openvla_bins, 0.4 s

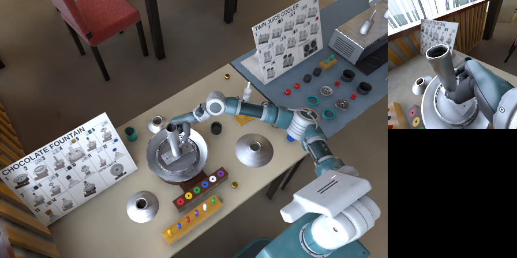R -72 49 1175, -28 91 31, -89 -36 28, 20, tips 15 22 124, 16 69 125, 6 45 62, -10 43 56, -22 42 51. Base. Camera 1222, -3 -51 -86

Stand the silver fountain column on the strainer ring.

128 128 128 127 124 122 13 128 128 128 128 128 128 128 128 128 128 128 128 128 128 128 128 128 128
